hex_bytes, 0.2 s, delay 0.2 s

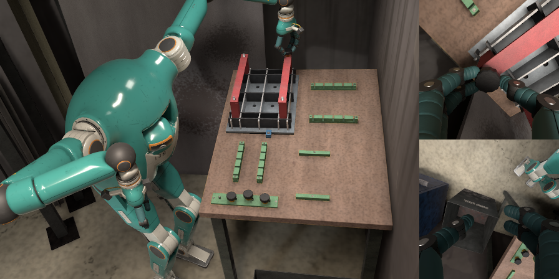R -327 1008 767, 0 100 0, -22 0 97, 39, tips 0 -29 146, 12 27 147, -12 27 147. L 158 1097 1599, 0 100 0, -79 0 -61, 23, tips 0 20 144, 12 -20 146, -12 -20 146. Base. Camera 1267, -10 69 71, 99 14 0

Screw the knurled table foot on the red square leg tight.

800800800800800800AFE800800800800800800800800800800800800800801A4BEF1800800800800800800800800800800800800
